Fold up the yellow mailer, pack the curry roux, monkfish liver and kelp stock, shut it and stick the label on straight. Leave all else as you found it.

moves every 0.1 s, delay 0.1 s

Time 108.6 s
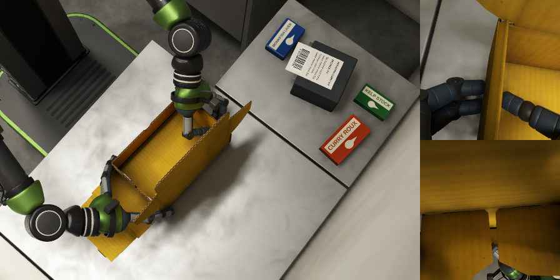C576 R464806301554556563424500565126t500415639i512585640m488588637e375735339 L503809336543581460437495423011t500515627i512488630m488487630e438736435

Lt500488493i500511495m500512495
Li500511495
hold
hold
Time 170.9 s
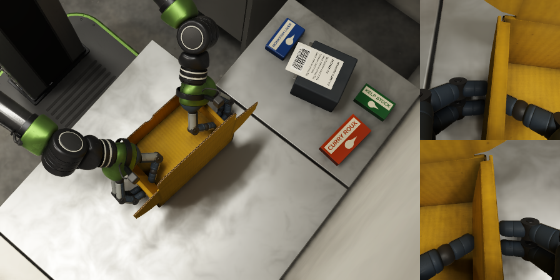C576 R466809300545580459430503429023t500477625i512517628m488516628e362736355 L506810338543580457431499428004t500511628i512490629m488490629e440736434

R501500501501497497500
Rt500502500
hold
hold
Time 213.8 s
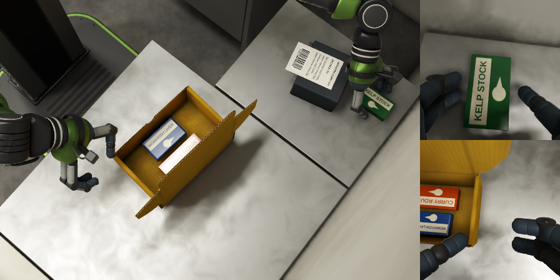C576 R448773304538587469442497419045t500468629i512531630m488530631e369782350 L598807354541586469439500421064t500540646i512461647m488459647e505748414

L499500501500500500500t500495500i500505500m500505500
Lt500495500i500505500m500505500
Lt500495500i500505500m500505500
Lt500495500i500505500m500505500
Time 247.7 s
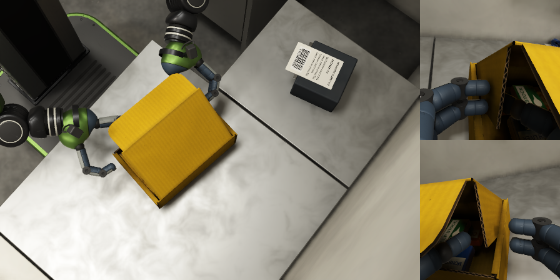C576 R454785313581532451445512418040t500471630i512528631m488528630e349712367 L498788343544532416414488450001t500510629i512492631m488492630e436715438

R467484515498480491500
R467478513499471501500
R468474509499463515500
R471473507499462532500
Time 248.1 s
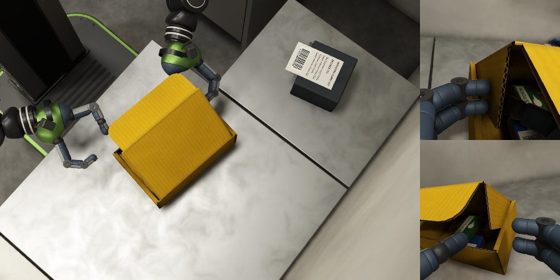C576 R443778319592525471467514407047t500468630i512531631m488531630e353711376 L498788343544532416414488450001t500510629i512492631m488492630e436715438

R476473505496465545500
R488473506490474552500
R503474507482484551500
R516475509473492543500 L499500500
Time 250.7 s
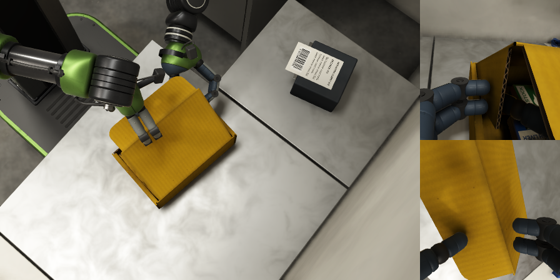C576 R468771327526592471546462420047t500468630i512531631m488532630e378714350 L498788343544533416414488450001t500510629i512492631m488491630e436715438

hold
Lt500498499i500502499m500502500
Lt500499500i500501500m500501500
Rt500499500 Lt500501500i500499500m500499500
Lt500503500i500497500m500497500
Lt500504500i500495500m500496500
Lt500507500i500491500m500492500
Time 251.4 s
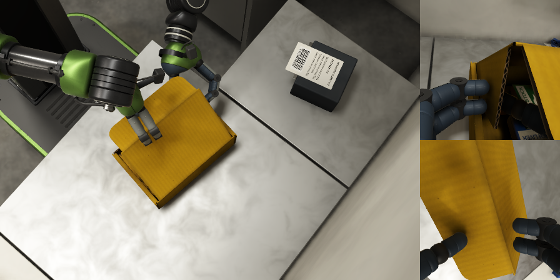C576 R468771327526592471546462420047t500467629i512531631m488532630e378714350 L498788343544532416414488450006t500512629i512489631m488489630e436715438

Lt500508500i500490500m500489500
Lt500507500i500493500m500491500
Lm500496500
hold
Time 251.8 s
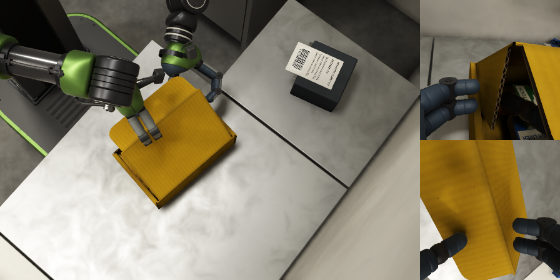C576 R468771326526592471546462420047t500467629i512531631m488532630e378714350 L498788343544532416414488450024t500520629i512480631m488479630e437715438

L497498504t500507500i500493500m500494500
L494495511t500508500i500492499m500493500
L490493518
L488491522i500496500
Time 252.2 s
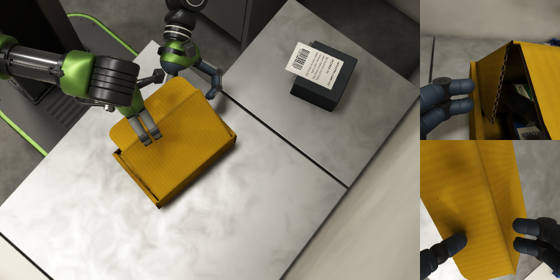C576 R468771326526592471546462420047t500467629i512531631m488532630e378714350 L496787346544533416414488450037t500528629i512474630m488473631e434715440

L486490525
L485488528
L489487533501500500500t500507504i500493504m500492504
Rt500501500 L498485538503500501500t500515515i500484515m500484515
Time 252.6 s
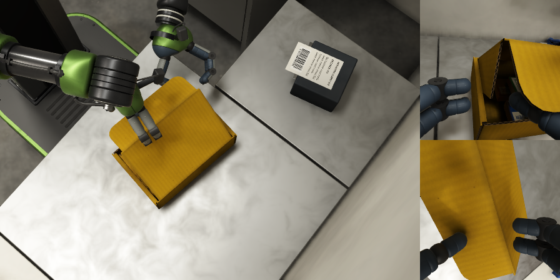C576 R468771327526592471546462420047t500467629i512531631m488532630e378714350 L492783354544533416414488450042t500530630i512471632m488471631e424714445

L513484539507500504500t500520515i500479515m500479515
L532484534512500507500t500515510i500485510
L545486520518500510500t500512503i500490503m500490503
L553490497523499513500t500506501m500495501
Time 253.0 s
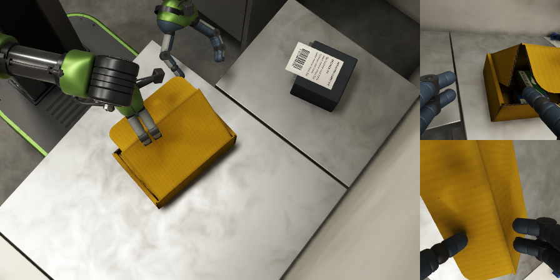C576 R468771327526592471546462420047t500468629i512531631m488532630e378714350 L499779366541545420415488449083t500550645i512450646m488450646e420713444

L554493476527499515500
Rt500499500 L552495460528499516500
L548496451528500516500
Rt500499501 L541498445528500516500
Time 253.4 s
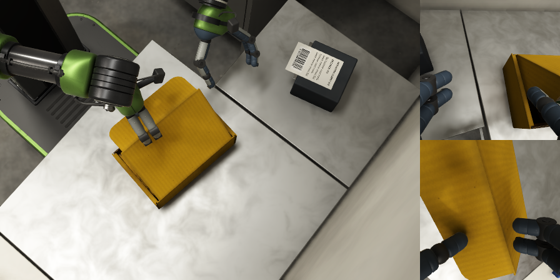C576 R468771327526592471546462420047t500468629i512531631m488532630e378714350 L516778356530573438417488445089t500554645i512447646m488447647e440715436

L530499440527500516500
L518501436525499514500
L504503434523499513500
L493506434521499512500
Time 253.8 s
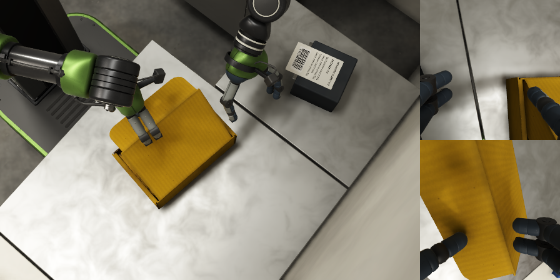C576 R468771326526592471546462420047t500467630i512531631m488532630e378714350 L525779337516591462419490442089t500554645i512447646m488447647e463709418

L480509438518500510500
L468512445511500507500
L458514452
L451517459
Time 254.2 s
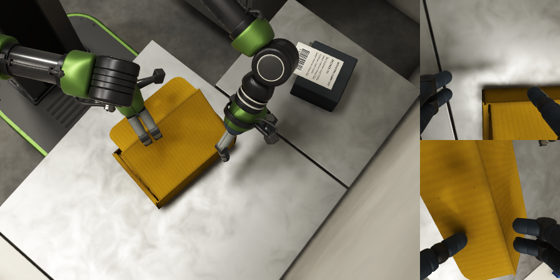C576 R468771326526592471546462420047t500467630i512531631m488532630e378714350 L517784317506597477420491440089t500554645i512447646m488447647e472698399

Rt500500499 L455515468500500500500
L469510481
hold
hold
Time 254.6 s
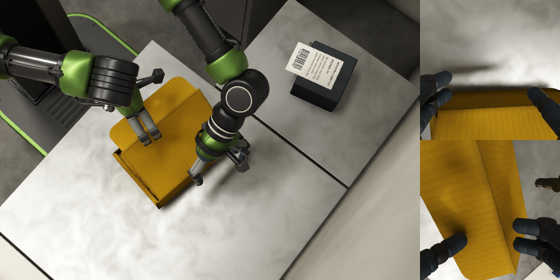C576 R468771326526592471546462420047t500467629i512531631m488532630e378714350 L506788309507597478420492440089t500554645i512447646m488447647e469697394

hold
hold
Rt500500501
hold
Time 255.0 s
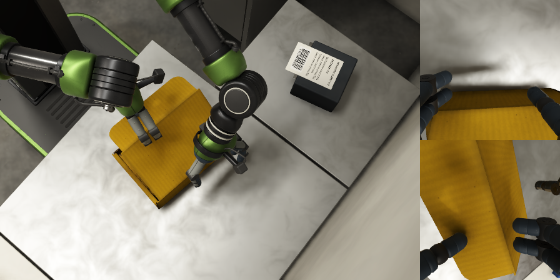C576 R468771326526592471546462420047t500467629i512531631m488532630e378714350 L506788309506597478420491440089t500554645i512447646m488447647e469697394

L500499502
hold
hold
hold
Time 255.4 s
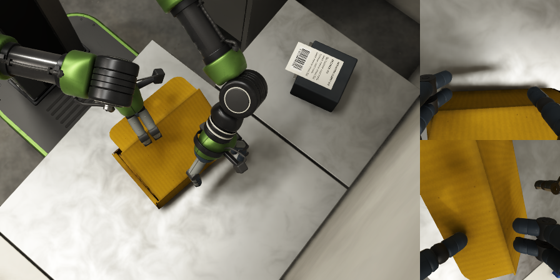C576 R468771326526592471546462420047t500467630i512531631m488532630e378714350 L506788309506597477420491440089t500554645i512447646m488447647e469697394

hold
L497507503
L496516505
L494523507500501500500
R500501500501500500500 L493523508
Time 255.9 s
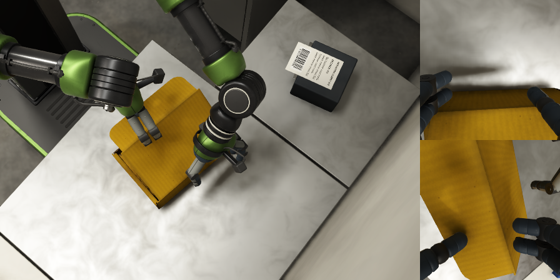C576 R468771326526592471546462420047t500467630i512531631m488532630e378714350 L505792310506597477420491441089t500554645i512447646m488447647e470695393

R502506496502500502500 L494516507
R504511493504501503500 L496508505
R506516490504501503500
R507518490
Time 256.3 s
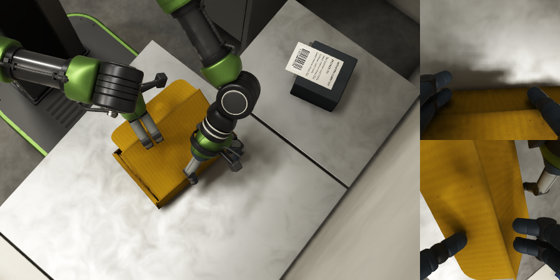C576 R469774325524594474547466418047t500467630i512531631m488532630e381713349 L504796311506597477420491441089t500554645i512447646m488447647e472694391

R506519491498500498500
R503521495493500495500
R499522500491500493500
R497523504491500493500
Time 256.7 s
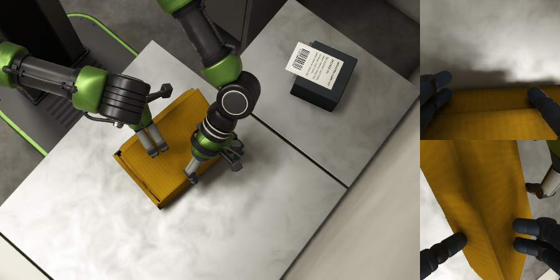C576 R471780323526592472546462419048t500467630i512531631m488532630e382713348 L504796311506597478420491441090t500554645i512447646m488447646e472694391

R495523505
R495522506497500497500t500501500 Lt500501500
R493519509
R492517513t500502499m500498501
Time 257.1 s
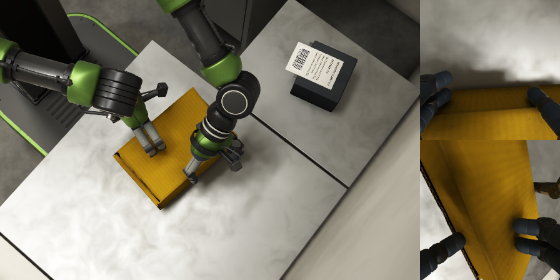C576 R469787324531589466543455422050t500466630i512531631m488534630e377714351 L504796311506597477420491441090t500554645i512447646m488447647e472694391

R490516515t500503499m500497501 L498499501
R489517516502500501500m500495501
R490518514503500502500t500500501
R491518511504500502500t500499500m500493499
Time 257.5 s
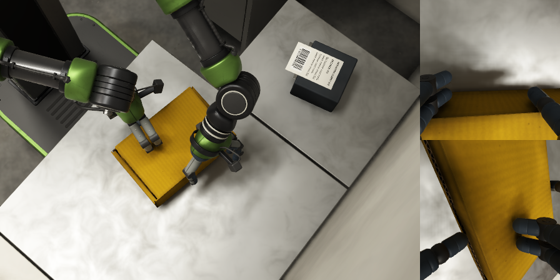C576 R467792328530589466544455422048t500468629i512531631m488534631e375714351 L503797311506597478420491441090t500554645i512447646m488447647e471694391

R494517507503500502500
R496514505m500494499
hold
hold
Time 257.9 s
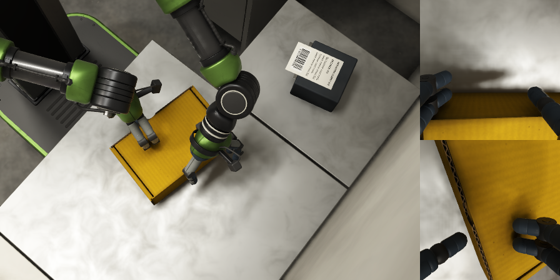C576 R465797330528590468544458421047t500467629i512531631m488531630e376714351 L503797311506597478420491441090t500554645i512447646m488447647e471694391

hold
Rm500497500
R499502501
hold
R499495501 L500495500
R498482502 L501487499
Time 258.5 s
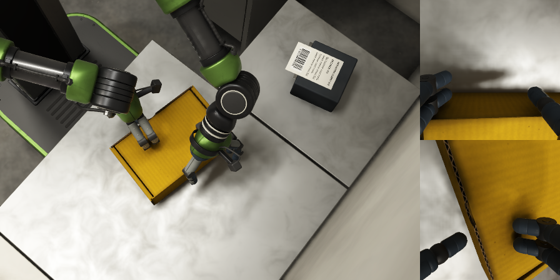C576 R465798330529590468544458421047t500467629i512531631m488532630e376714351 L503796311506597477420491441090t500554645i512447646m488447647e471694391

R499471500502504500500t500508500i500492500m500491500 L502480498
R501466495504510500500t500512500i500488500m500489500 L502475498
R503469489507519500500t500512500i500488500m500495500 L502474499
R506474483510527500500t500505500i500495500m500495500 L503473501500500499500
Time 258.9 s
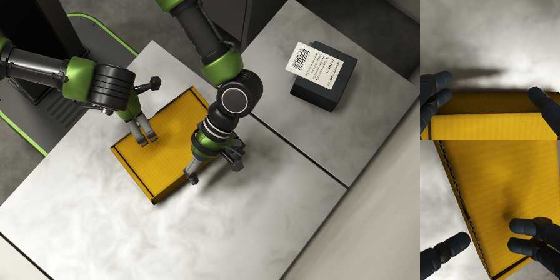C576 R465791330527591469541460418035t500473629i512526631m488524630e374714352 L504792311506597478420491441090t500554645i512447646m488447647e469697394

R508478479512532499500t500501500m500499500 L504474507499503496500
R509481476513535499500t500502499i500498499m500497499 L506474516497508491500
R509482476513536499500t500502500i500498500m500498500 L506475526496511487500
R509481476513537500500t500502499i500498499 L506475532495513485500
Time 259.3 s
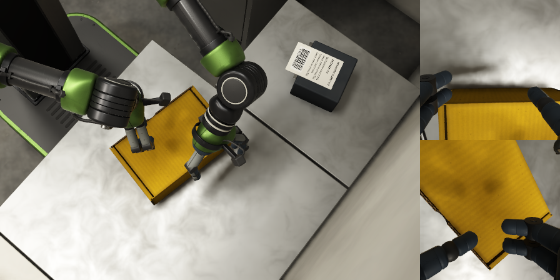C576 R467782323516595474507473404023t500479629i512520630m488519630e379713349 L506782313511596476417495445090t500554645i512447646m488447647e463704404

R509481476513537500500t500504498i500497499m500498499 L506476534495514484500
R508481476513537500500t500501500i500499500m500499500 L507477535495514484500
R508482475513536499500t500502500i500498500m500498500 L507477534495514484500
R508482475513536499500t500499502i500501501m500500501 L507478534495514484500
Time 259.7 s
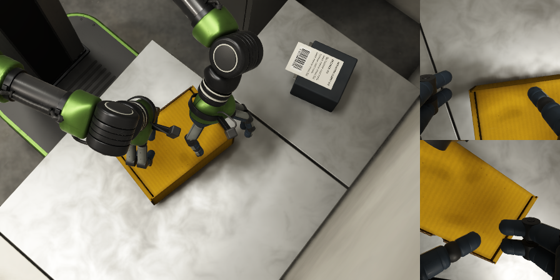C576 R470776315507598484466487407019t500482628i512518630m488518630e383712345 L508774324523592468409508459090t500554645i512447646m488447647e455710416

R509482475513536499500t500499501 L507478534495514483500
R508482475513537499500 L507478534495514483500
R507485479510530499500 L506481528496511486500
R504490487507519500500 L503488518
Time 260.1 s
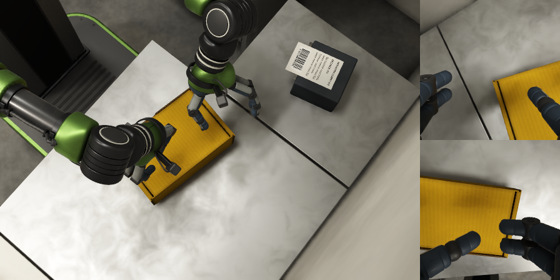C576 R473771308504600496435499424019t500481629i512518631m488517631e385712342 L511768333533585459407522471090t500554645i512447646m488447647e449713424

hold
R500498499501503500500 L500498503500501499500
hold
hold
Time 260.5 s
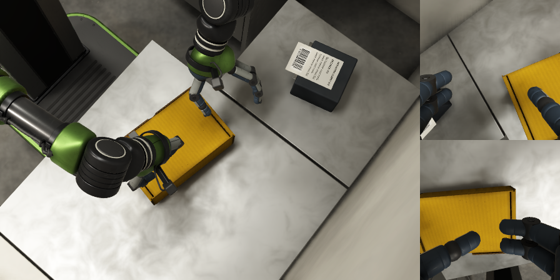C576 R474769305503600501423503436020t500481629i512518631m488517631e386711340 L512765338536582456407528476090t500554645i512447646m488447647e446714428

hold
Lt500503501i500496501m500497501
Lt500510501i500490501m500490501
L499500500t500516501i500487501m500484501
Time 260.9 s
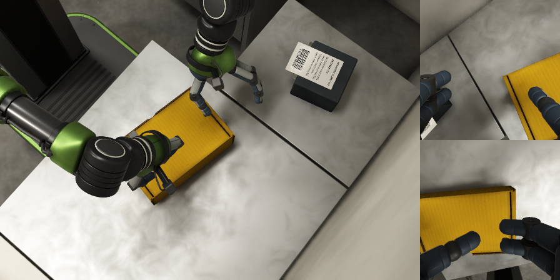C576 R474769305503600501423503436020t500481629i512518631m488517631e386711340 L512765338536582456407528476098t500558646i512443647m488443647e447714428

Lt500516500i500487501m500484500
Li500489499m500489499
Lt500505499i500492499
hold
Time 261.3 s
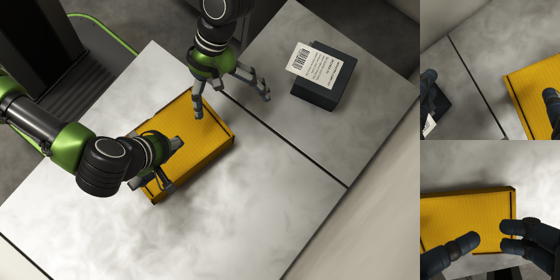C576 R474769305503600501423503436020t500481629i512518631m488517631e386711340 L512765338536582456407528476126t500574646i512429647m488427647e447714428

hold
L508501519507502490500t500496500i500504500m500504500
L516503536514504480500t500488500i500512500m500511500
L523505551519505472500i500512500m500511500
L525505555520506469500t500489499i500511499m500510499
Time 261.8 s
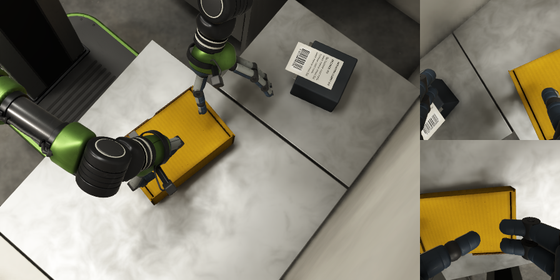C576 R474769305503600501423503436020t500481629i512518631m488517631e386711340 L515766344545581462411541482116t500567646i512434647m488434647e443714431

L526505557521506468500t500490499i500511499m500510499
L526505557520506468500t500489500i500511500m500511500
L526508557520506467500t500488500i500512500m500512500
L525512555519506468500t500487500i500513500m500512500
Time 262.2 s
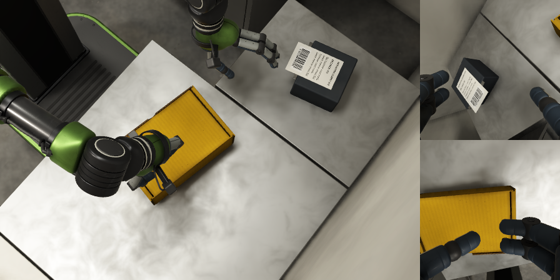C576 R474769305503600501423503436020t500481629i512518631m488517631e386711340 L523767361566570474427568498093t500556645i512446646m488445646e437715437

L520525547516505472500t500488500i500512500m500512500
L515535536512504479500t500488500i500512500m500512500
L508531522507502487500t500488500i500512500m500512500
L503519511t500488500i500512500m500512500
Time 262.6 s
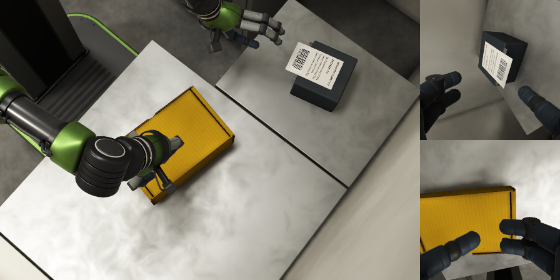C576 R474769305503600501423503436020t500481629i512518631m488517631e386711340 L531775378585549481454587518061t500539646i512462646m488461647e430714444

Lt500499500i500501500m500501500
L499502501t500495499i500504499m500504499
Lt500496500i500504500m500505500
Li500503500m500504500
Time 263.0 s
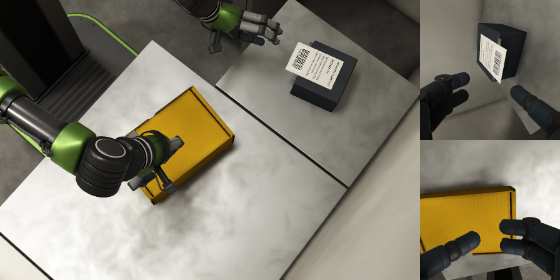C576 R474769305503600501423503436020t500481629i512518631m488517631e386711340 L532778380587546482457588520049t500533645i512468646m488467647e430714444

Lt500498500
L500501500499500499500t500498500i500501500m500501500
L505513500497500493500t500499500i500502500m500502500
L510526499494500487500t500497500
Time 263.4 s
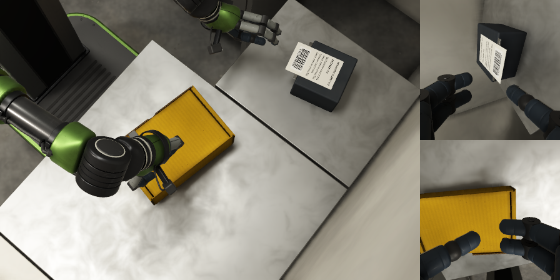C576 R474769305503600501423503436020t500481629i512518631m488517631e386711340 L532779379587546482458589519040t500528645i512471646m488471646e430714444

L515536498492500483500t500494498i500505499m500505499
L517537496491500482500t500497500i500503500m500504500
L518529495492501486500t500499500i500501500m500501500
L518520494495501491500t500497500i500503500m500503500
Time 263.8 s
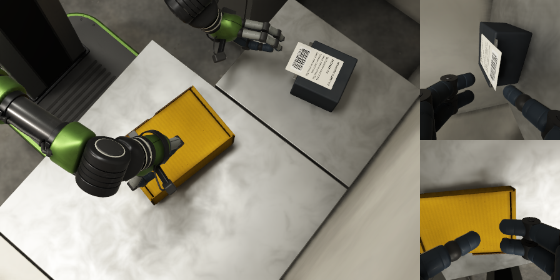C576 R474769305503600501423503436020t500481629i512518631m488517631e386711340 L537788379593530480473595513032t500524644i512475646m488475646e433715441

L519511495t500500501i500500501m500500501
L520506495499500498500t500497500i500503500m500503500
L520503495t500500501i500500501m500501500
L519502495t500501500i500501500
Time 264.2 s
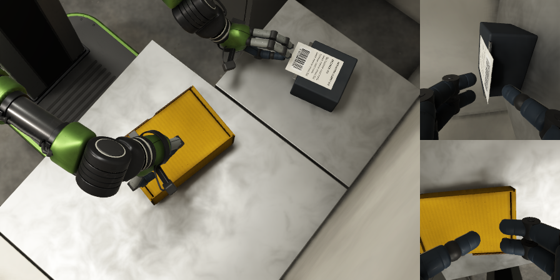C576 R474769305503600501423503436020t500481629i512518631m488517631e386711340 L543793377595521478481598509030t500523645i512476647m488476647e440715435

L514501497
hold
L502500500
Lt500496500i500504500m500504500
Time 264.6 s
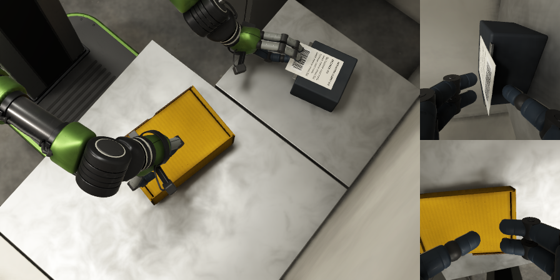C576 R474769305503600501423503436020t500481629i512518631m488517631e386711340 L548794376595521478481598509030t500524645i512477647m488477646e445714431

Lt500495500i500505500
Li500505500m500504500
Lt500495500i500505500m500505500
Lt500495500i500505500
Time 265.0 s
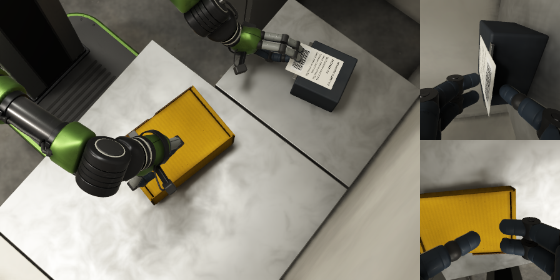C576 R474769305503600501423503436020t500481629i512518631m488517631e386711340 L549794376595521478481598509021t500519645i512481647m488481646e445714431

Lt500495500i500505500m500505500
Lt500495500i500505500m500505500
Lt500495500i500505500m500505500
Lt500495500i500505500m500505500
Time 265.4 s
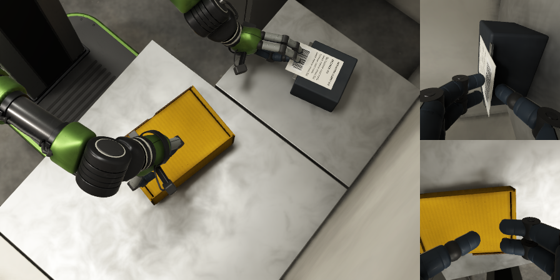C576 R474769305503600501423503436020t500481629i512518631m488517631e386711340 L549794376595521478481598509010t500513645i512487647m488486646e445714431

Lt500495500i500505500m500505500
Lt500495500i500505500m500505500
Lt500496500i500505500m500505500
Lt500499500i500501500m500502500
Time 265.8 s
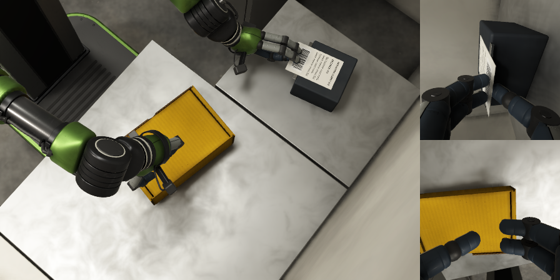C576 R474769305503600501423503436020t500481629i512518631m488517631e386711340 L549794376595521478481598509000t500508645i512491647m488491647e445714431

Lt500497498i500504498m500502499
Lt500493497i500506497m500504498
Lt500491495i500507496m500505497
Lt500492496i500507497
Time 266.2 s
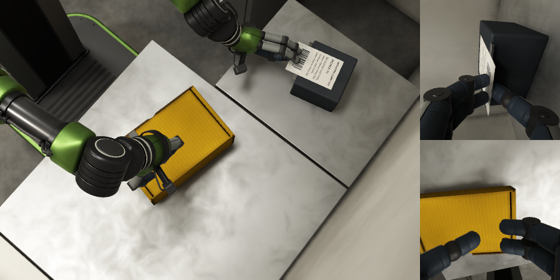C576 R474769305503600501423503436020t500481629i512518631m488517631e386711340 L549794376595521478481598509000t500508645i512492647m488493647e445714431

Lt500492496i500508497m500506497
hold
hold
hold
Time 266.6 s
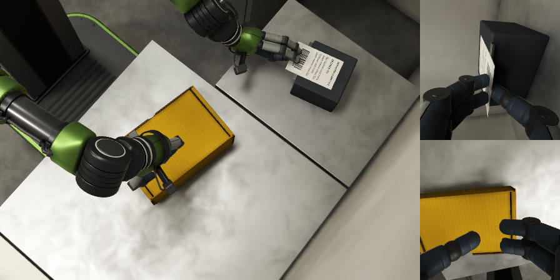C576 R474769305503600501423503436020t500481629i512518631m488517631e386711340 L549794376595521478481598509000t500507645i512492647m488493646e445714431

L495495502
L491491504t500493497
L487487506
L483485508500500500500
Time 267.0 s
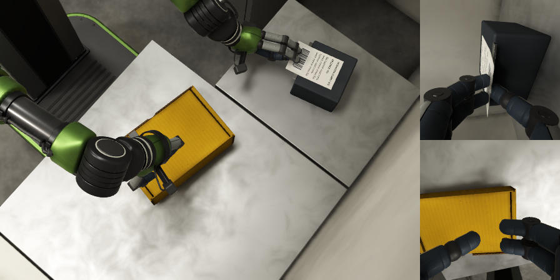C576 R475769305503600501423503436020t500481629i512518631m488517631e386711340 L548792376595521478481598509000t500506644i512493647m488493646e442714433

L483480508
L482478510
L481476511
L480475510
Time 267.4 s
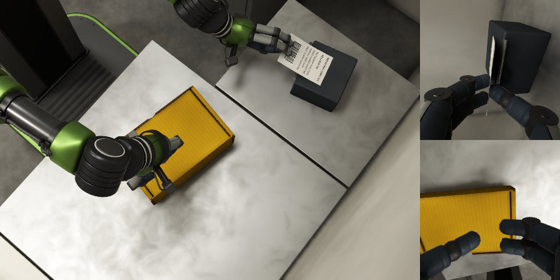C576 R474769305503600501423503436020t500481629i512518631m488517631e386711340 L542786379595521478480598509000t500506644i512493647m488493646e434715440

L480475510
L479475510
L477475507500501499500
L474476501500502499500
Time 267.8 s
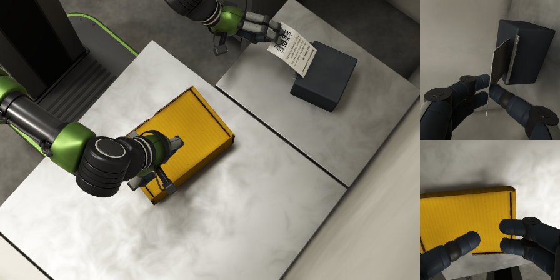C576 R474769305503600501423503436020t500481629i512518631m488517631e386711340 L535778382595521478480598509000t500506644i512493647m488493646e427714447

L469479490499504499500
L465482479499506500500
L463485472500507500500
L462486468500508500500
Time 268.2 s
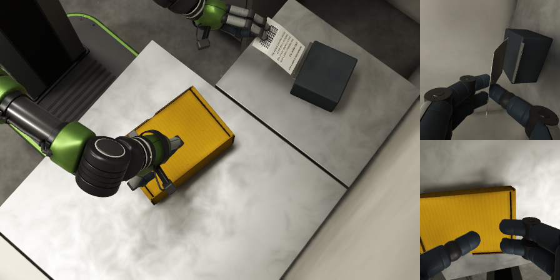C576 R474769305503600501423503436020t500481629i512518631m488517631e386711340 L525772378594521473481598509000t500506644i512493647m488493646e424713453

L460490466500509499500
L458492465500509499500
L457496463500509499500
L456498462500510500500
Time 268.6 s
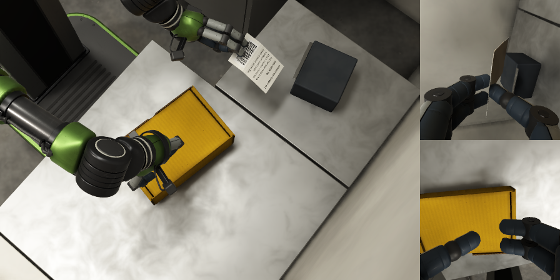C576 R474769305503600501423503436020t500481629i512518631m488517631e386711340 L514769368592520466482598511000t500506644i512493647m488493646e426712456

L456501462500510500500
L455502462500510500500
L455503461499510500500
L455503461500510500500
